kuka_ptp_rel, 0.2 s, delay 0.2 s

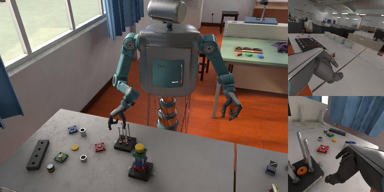R joints 2 22 -25 119 -25 -91 112, 430 -275 860, 48 12 -87, 24 -97 0, 45, tips 15 6 125, 15 89 126, 7 44 74. L joints -8 28 12 137 14 -66 86, 454 332 1019, 64 -46 -62, -58 -82 0, 11, tips 15 -28 124, 15 -66 125, 6 -44 74. Torso joints 358. Base. Camera 1430 87 1770, -82 -16 -55, -16 99 -4

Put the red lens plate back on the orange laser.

R: PTP_REL {A1 -2.42, A2 4.44, A3 3.99, A4 -4.62, A5 1.96, A6 13.96, A7 4.68}
R: GRIP(51.0)
L: PTP_REL {A1 0.03, A2 -0.02, A3 -0.05, A4 -0.02, A5 -0.05, A6 -0.01, A7 0.00}
L: GRIP(11.9)
